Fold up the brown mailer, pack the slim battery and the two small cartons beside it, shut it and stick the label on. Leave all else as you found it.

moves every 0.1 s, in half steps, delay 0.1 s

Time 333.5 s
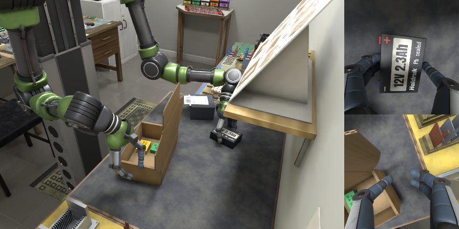C534 R476635380531591474435500424036t500473645i512526647m488526646e386608440 L562662456511597478438489423084t500552646i512450647m488450646e485608510

Lt500495500i500505500m500505500
Lt500495500i500500501m500500501
Lt500495500i500499500m500499500
Lt500491500i500508500m500508500
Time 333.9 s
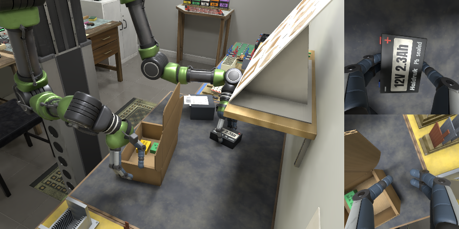C534 R476635380531591474435500424036t500473645i512526647m488526646e386608440 L562662456511597478438489423078t500547646i512453647m488452647e485608510

Lt500482498i500517499m500517499
Lt500474495i500523497m500524497
hold
Lt500473495i500523497m500523497
hold
Li500522497
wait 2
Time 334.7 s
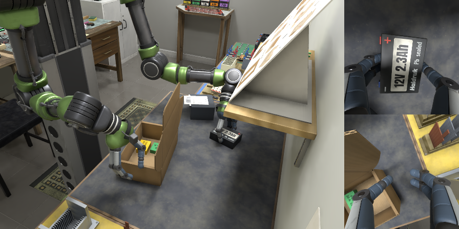C534 R476635380531591474435500424036t500473645i512526647m488526646e386608440 L562662456511597478437490423073t500545645i512455647m488454646e485608510

L501486504
L500470503
L497444500
L491416491
L479384481498500501500
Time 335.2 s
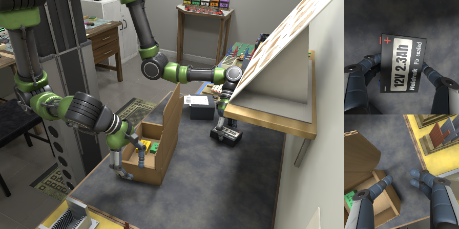C534 R476635380531591474435500424036t500473645i512526647m488526646e386608440 L562658456511597478438490422073t500545645i512455647m488454647e485608510

L467368467497500502500
L456362455495500503500
L447366449495500503500
L440372442495500506500
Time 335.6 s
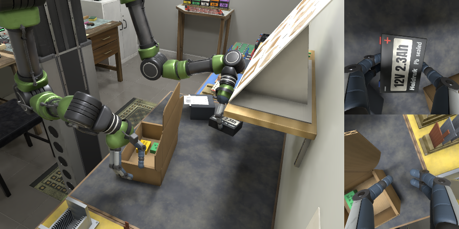C534 R476635380531591474435500424036t500473645i512526647m488526646e386608440 L557639450510597477438488423073t500545645i512455647m488454647e484608509

L436376440495500506500
L432380438493498507500
L428382436493498507500
L425386435493498507500
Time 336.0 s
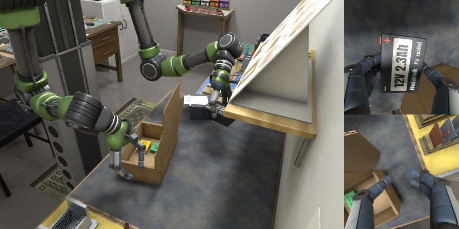C534 R476635380531591474435500424036t500473645i512526647m488526646e386608440 L547620440507596474439484423073t500545645i512455647m488454647e485608506

L422390435493498507500
L420392434493496507500
L416394437493496507500
L412396437493496507500
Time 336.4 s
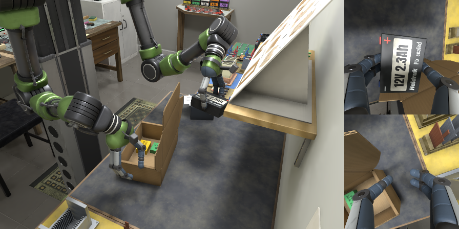C534 R476635380531591474435500424036t500473645i512526647m488526646e386608440 L535603429504596472441479422073t500545645i512455647m488454647e487606501

L409398440493496507500
L401404443493494507500
L394408447494492509500
L385418459496490508500
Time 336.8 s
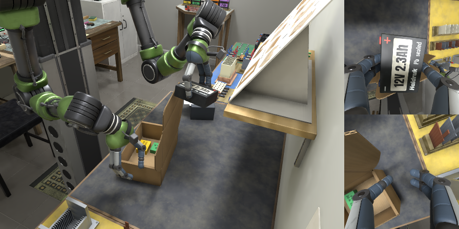C534 R476635380531591474435500424036t500473645i512526647m488526646e386608440 L520588418501595469444475421073t500545645i512455647m488454647e488604493

L376428470496488508500
L364452488497486507500
L361478505499482506500
L368518524502478503500
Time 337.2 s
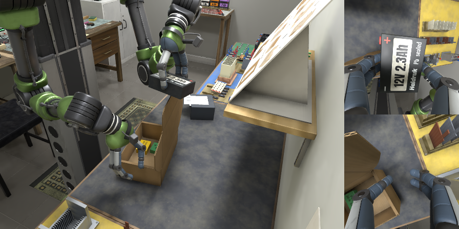C534 R476635380531591474435500424036t500473645i512526647m488526646e386608440 L500578413500595468451472418073t500545645i512455647m488454647e484603487

L382552537506476498500
L407588541509476496500
L430610537510478493500
L458628527510480490500
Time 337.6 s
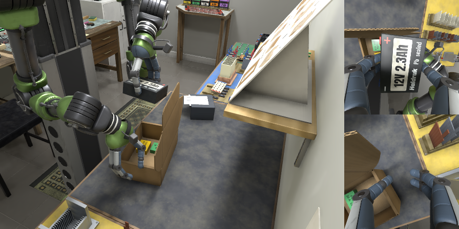C534 R476635380531591474435500424036t500473645i512526647m488526646e386608440 L482588417504596471462475411073t500545645i512455647m488454647e470608496

L477638516512482489500
L495642506511484488500
L504642499511486488500
L513640494509488489500
